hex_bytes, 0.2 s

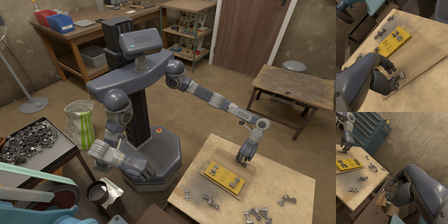R -89 711 383, 45 88 -13, 85 -47 -25, 11, tips 15 29 124, 15 65 125, 6 44 74, -10 41 66, -21 39 59. L 417 922 608, 4 100 4, 70 -6 71, 27, tips 15 -26 124, 23 -68 125, 6 -68 125, -10 -40 66, -22 -39 60. Base. Camera 1424, -1 67 74, 100 2 0

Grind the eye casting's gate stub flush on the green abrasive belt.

800800800800800800E318008008008008008008008008008008008008008008007AF7B889F8187F381BB73800800800800800800800800800800800800800800800800800800
